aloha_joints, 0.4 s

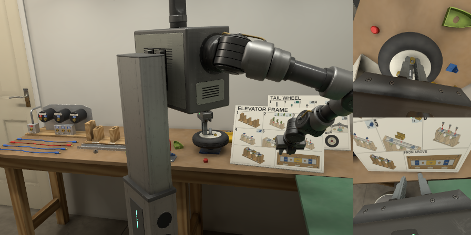R joints 69 44 -122 111 2 -28 -105, 485 -150 916, 45 54 -71, 77 -64 0, 30. L joints 70 48 -101 114 -71 -22 133, 398 308 911, 0 0 -100, 37 93 0, 13. Torso joints 886. Base. Camera -588 -946 1444, 52 81 -27, 83 -55 -5
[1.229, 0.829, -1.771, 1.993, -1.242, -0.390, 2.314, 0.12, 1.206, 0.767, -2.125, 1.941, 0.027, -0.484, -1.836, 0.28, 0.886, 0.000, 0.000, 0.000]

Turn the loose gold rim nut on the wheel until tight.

[1.266, 0.823, -1.832, 1.993, -1.202, -0.381, 1.666, 0.00, 1.206, 0.766, -2.125, 1.939, 0.027, -0.484, -1.835, 0.28, 0.886, 0.000, 0.000, 0.000]
